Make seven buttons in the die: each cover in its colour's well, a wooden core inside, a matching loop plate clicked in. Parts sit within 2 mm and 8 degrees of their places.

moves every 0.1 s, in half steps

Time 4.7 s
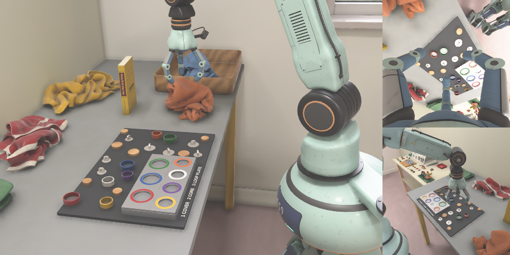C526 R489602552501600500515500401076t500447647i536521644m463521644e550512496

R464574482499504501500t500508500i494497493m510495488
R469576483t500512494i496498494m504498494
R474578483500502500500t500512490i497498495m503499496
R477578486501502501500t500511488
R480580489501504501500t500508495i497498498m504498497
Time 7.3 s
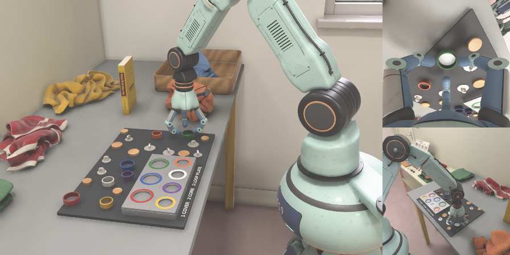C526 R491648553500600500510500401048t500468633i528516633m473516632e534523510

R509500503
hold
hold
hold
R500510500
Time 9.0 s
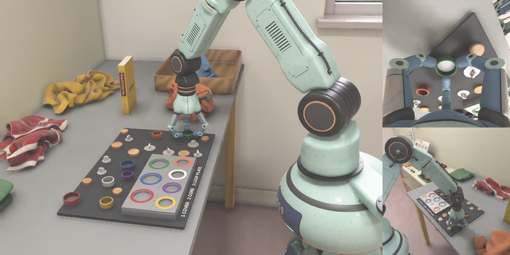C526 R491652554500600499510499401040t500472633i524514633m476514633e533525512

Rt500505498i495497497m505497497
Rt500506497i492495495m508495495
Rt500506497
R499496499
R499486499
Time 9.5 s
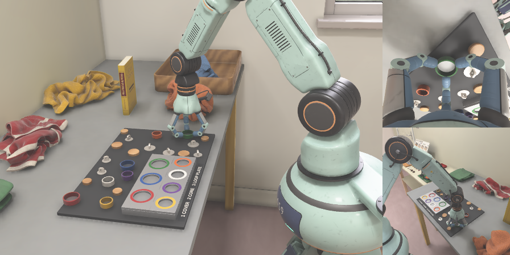C526 R491652554500600499510499401038t500474632i523514632m476513632e533525511

R497476492
R493470476
R482470455
R474476432
R471488421
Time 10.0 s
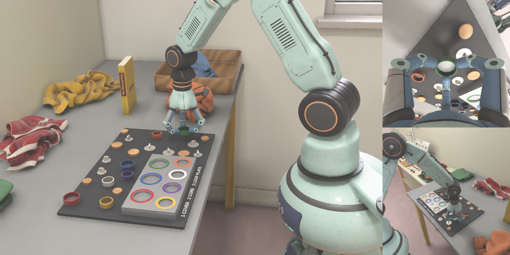C526 R489645546499600500510500401038t500474632i523514632m476513632e535521504

R468494416
R468498416
R469500417
R468500418
R468500418
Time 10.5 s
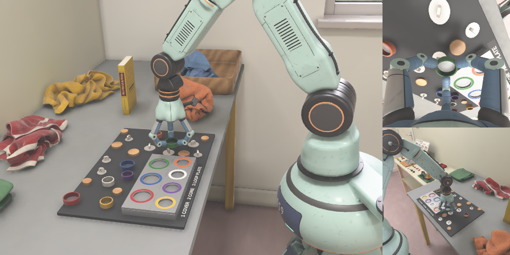C526 R479644521500600500510500401038t500474632i523514632m476513632e534519494

R469500420
R474500427
R477502438
R481506454
R488506472
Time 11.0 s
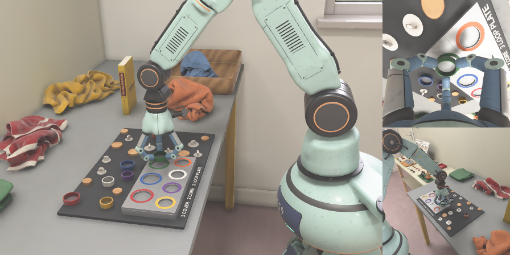C526 R472645503500600500510500401038t500474632i523514632m476513632e531520487

R497502489
Rt500506497m508497497
hold
R500500500
R500504500
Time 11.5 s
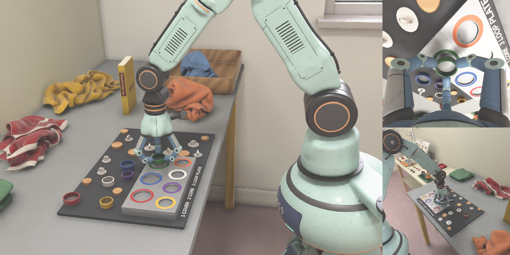C526 R471645501500600500510500401038t500474632i523514632m477514632e531520487

R500510503
R500514503
R500516500
R500514500
hold
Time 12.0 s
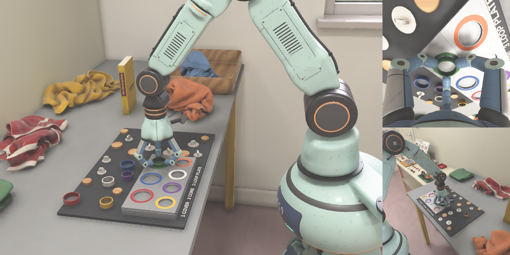C526 R471648501500600500510500401037t500474632i523514632m477514632e529522487

hold
Rt500504498i495496498m506496497
Rt500501499i498499499m502499499
Rt500499500i501500500m499501500
Rt500497500i502502500m497502500
Rt500496500i503502500m497502500
Rt500497500
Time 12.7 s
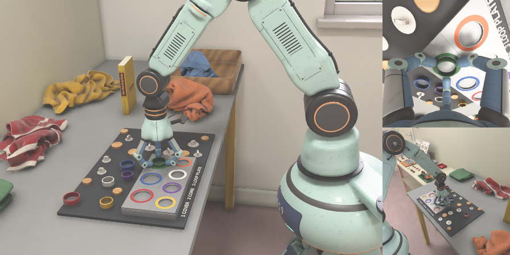C526 R471648502500600500510500401045t500470632i526516632m474516632e529522487

Rt500498500
Rm499500500
R500498500
R500490500
R500480506
R498482528500502500500
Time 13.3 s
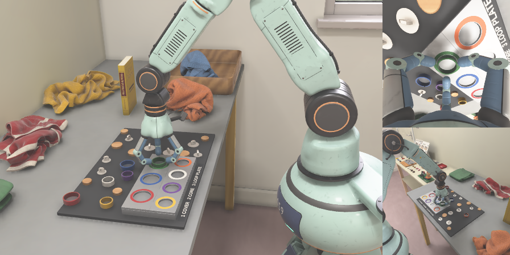C526 R471646503499600500510500401047t500469632i527516632m473516632e530521487

R492488554500504500500
R490494577500504500500
R488498589501504499500
R487500596503506500500
R487500596501506501500
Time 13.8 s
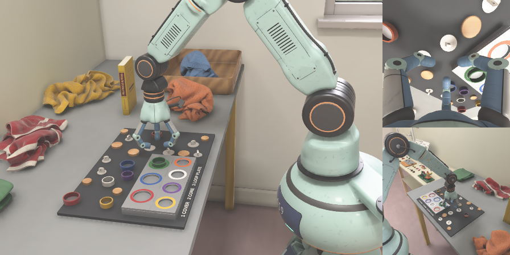C526 R468644525500600500506500400047t500469632i527516632m473516632e528523496

R487500596500504500500
R488502595500504500500
R490504591501504501500
R488508584501504501500
R492516565501506499500
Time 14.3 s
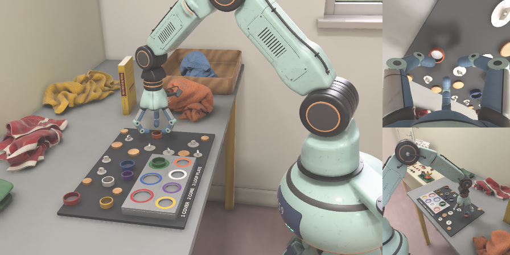C526 R466646550499600499502499400047t500469632i527516632m473516632e524530509

R495520545
R496514521501502501500
hold
R500500500
hold
Rt500503500i498498500m503498500
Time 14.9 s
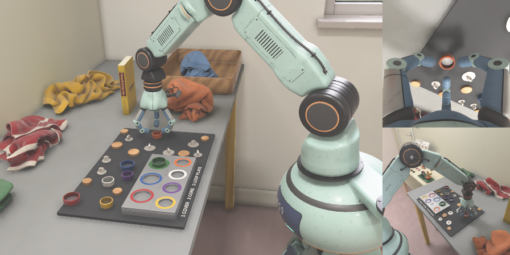C526 R465648554499600500500500400047t500469632i527516632m473516632e522534512

R501502499t500502500i496497499m504497499
R504506499i498499500m502498500
R503510500
R500516500i500500501
R500516500t500501501
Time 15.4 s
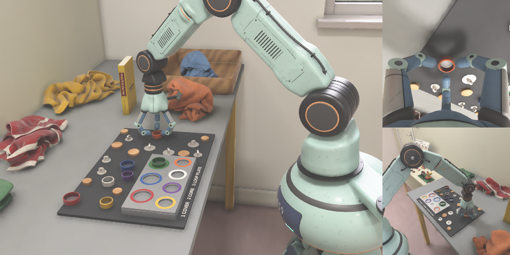C526 R466651554499600500500500400042t500471632i525514632m475514632e521534513

R500512500
hold
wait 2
Rt500505500i496497500m504498501
hold
Rt500505500i495497500m504498500
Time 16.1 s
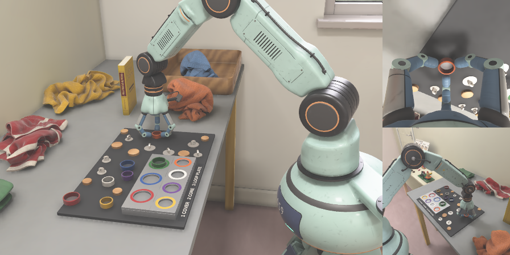C526 R466652554499600500500500400034t500475633i522512633m478513633e521535513

Rt500503500i495498500m505497500
Rt500503500i498499500m505497500
Rt500500498i498499498m503499498
Rt500502497i494497496m505497496
Ri494496496m505497496
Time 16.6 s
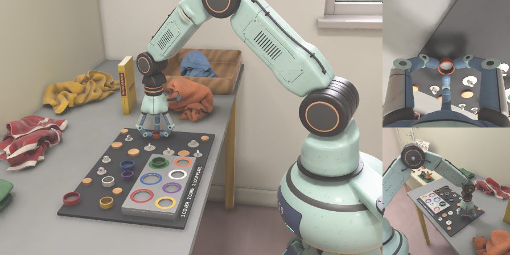C526 R466652554499600500500500400030t500477632i520511632m480511633e521535513

R500496500
R500488500
R504476490m505498497
R511468474
R521468456t500503499
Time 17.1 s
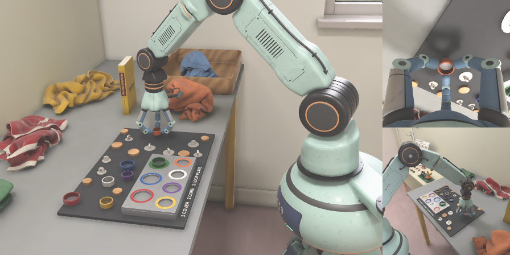C526 R467647552499600500500500400029t500477632i519510632m480511632e523532511

R530478435
R536488420i494497497m506498497
R537494416
R539498417
R537500419t500504498m506497497
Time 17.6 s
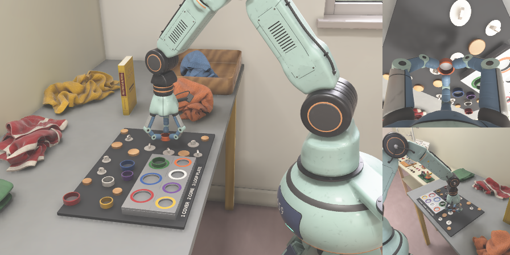C526 R476644531499600500500500400029t500477632i519510632m480511632e531522499

R539500417
R539500417i493496496
R534500422m507497496
R532500427
R528502440t500504498
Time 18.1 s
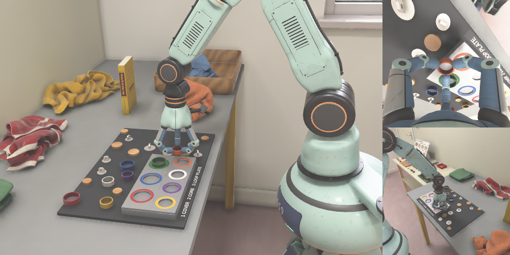C526 R485644509499600500500500400028t500477632i519510632m481510632e539515488

R522506454
R512506473
R504504487
hold
hold
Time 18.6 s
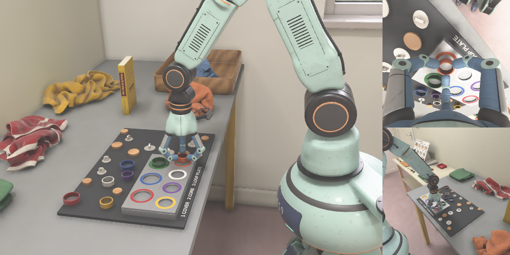C526 R488645502499600500500500400028t500477632i519510632m481510632e541514486

hold
R501504501
R501510501
R500516500
R500516500
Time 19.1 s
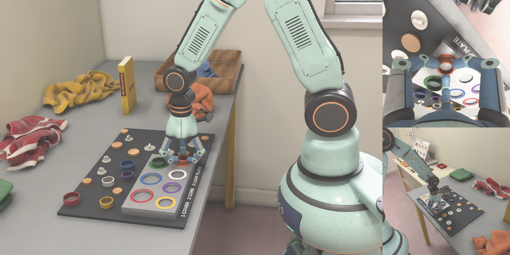C526 R488648503499600500500500400028t500477632i519510632m481510632e539515486

R500510500
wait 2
Rt500503499i495497497m505497498
Rt500501499i498499499m502499499
Rt500499500i501500500m499501500
Rt500497500i503502500m497502500
Rt500495500i504502500m496503500
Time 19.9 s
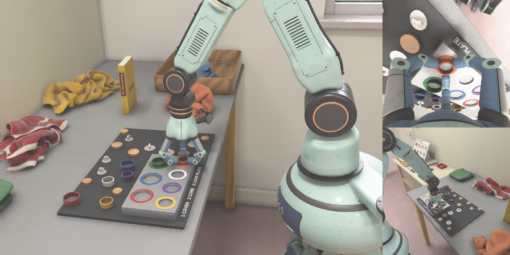C526 R488648503499600500500500400032t500475632i521511632m479511632e539516487

Rt500491501i508505500m493504500
Rt500494501i506504501
Rm497502501
R500498500
R499490499i500501500
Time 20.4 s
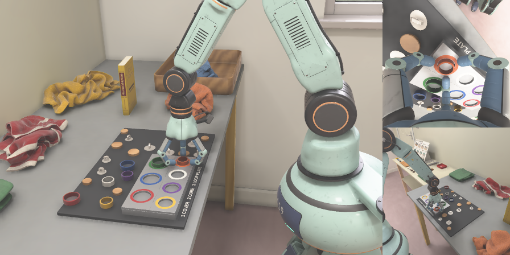C526 R488648503499600500500500400047t500468633i528515633m473515633e539516487

R492480500500502500500
R470476502500508500500
R449480503500514500500
R425488505501516499500
R410492507500516500500
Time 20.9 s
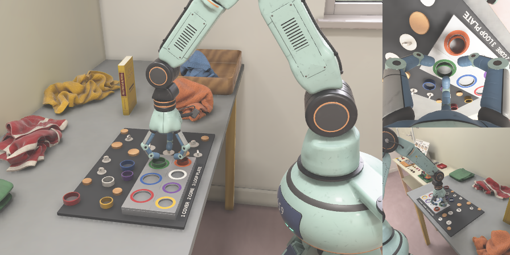C526 R475643503500600501490501401047t500468633i527516633m473515633e536517487

R405498505500516500500
R405502505500516500500
R407508504499516501500
R414514505499516501500
R436522505500516500500
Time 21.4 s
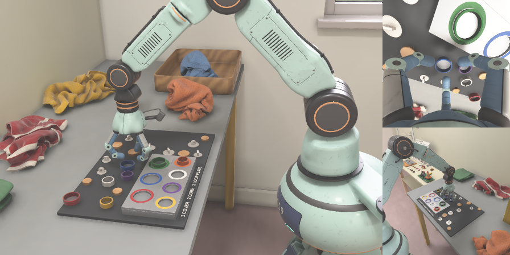C526 R451645505501600500475500403047t500468633i527516633m473515633e520529489

R462528502501516501500
R483520500500510503500
hold
hold
hold
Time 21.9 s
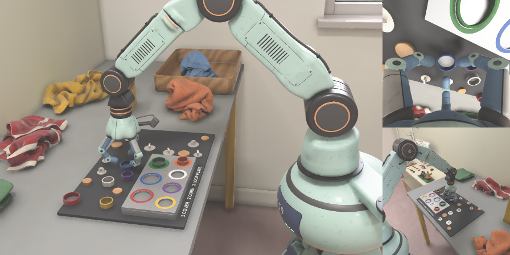C526 R448648505500600500469500405047t500468633i527516633m473515633e516533490

R501510501
R501518501
R501518501
R500512500
R500506500
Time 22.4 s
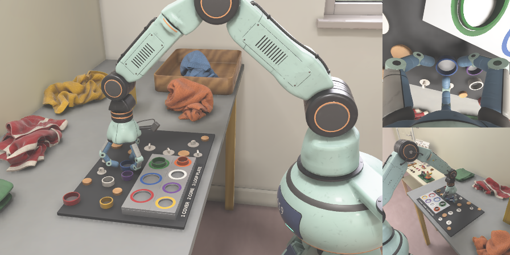C526 R448652505500600500469500405047t500468633i527516633m473515633e514534490

hold
hold
Rt500505500i496497500m505498500
hold
Ri496497500m505498500
Rt500503500i499500500m501500500
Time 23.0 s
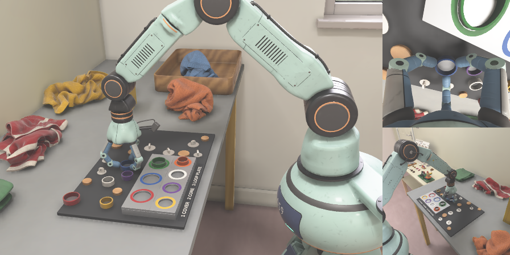C526 R448652505500600500469500405040t500472633i525514633m476514633e514534490

Rt500503499i497499498m503498498
Rt500506497i493497496m506496496
Rt500507496i491495495m509494494
Rt500506497m508495496
R500494500
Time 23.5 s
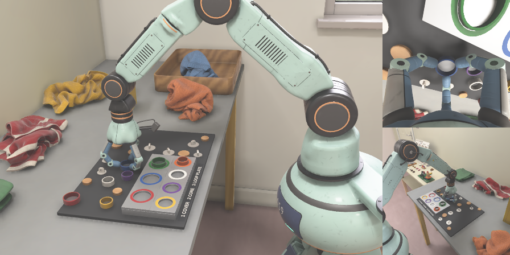C526 R448652505500600500469500405037t500474632i523514632m477513632e514534490

R501484499
R508474491500504500500
R520464477501512499500
R536462457501516499500
R553472434500516500500
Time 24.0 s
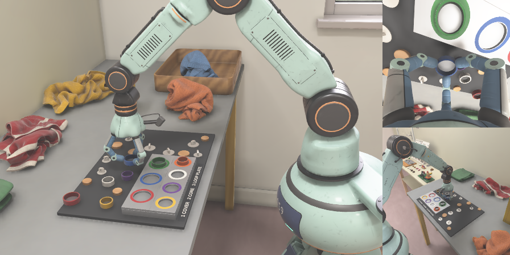C526 R454644499500600501461501408037t500474632i523514632m477513632e520528487

R561486426500516500500
R561496429499518499500
R550506443499518499500
R536512457499518499500
R519512474499512499500
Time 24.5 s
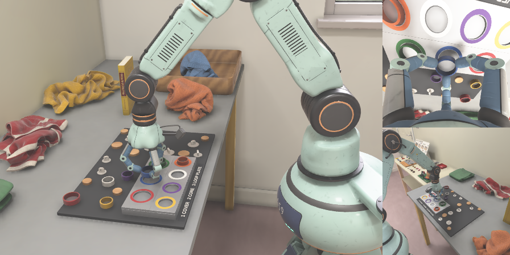C526 R467644482500600501446501416037t500474632i523514632m477513632e529521480

R508508489
R501502499
hold
hold
R500504503
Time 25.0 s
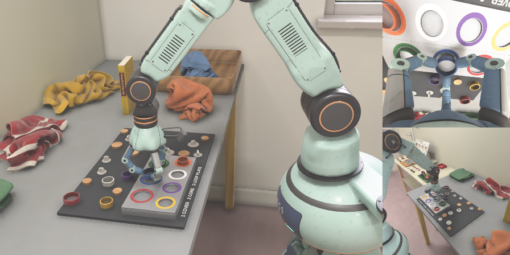C526 R467645482500600500446500416037t500474632i523514632m477513632e529521479

R500510503
R501514501
R501516499
R501510499
R500504500
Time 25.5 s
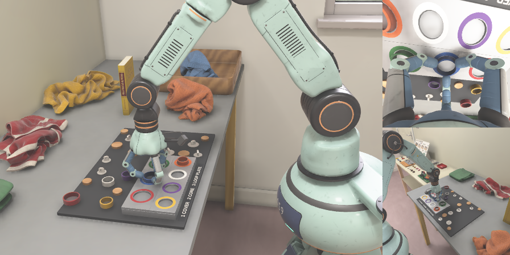C526 R468648482500600500446500416037t500474632i523514632m477514632e528522479

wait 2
Rt500503499i496498499m504498499
Rt500500501i499500500m501500500
Rt500498500i502501500m498501500
Rt500496500i503502501m496502500
hold
Rm498501500
Rt500498500i501500499
Ri501500499m499500500
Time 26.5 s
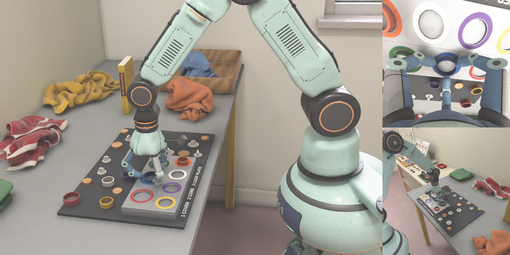C526 R467648482500600500446500416046t500469633i527516633m473516632e528522480

R499494501
R497484500
R483478500
R459478502
R434482505
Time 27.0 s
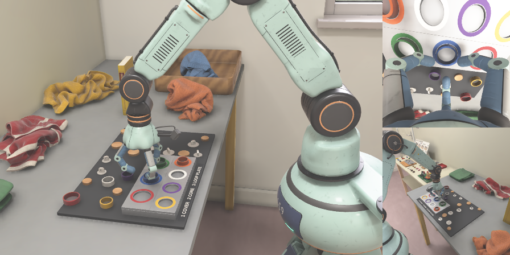C526 R461643482500600500446500416047t500468633i527516632m473516633e527522480

R417490505
R410500507
R410508507
R425518505
R452528503
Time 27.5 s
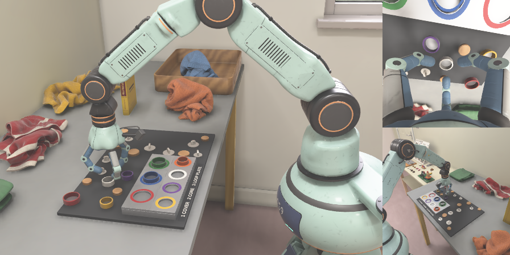C526 R440645484501600500446501416047t500468633i527516632m473516633e514534481

R475526503
R490512502
hold
hold
hold
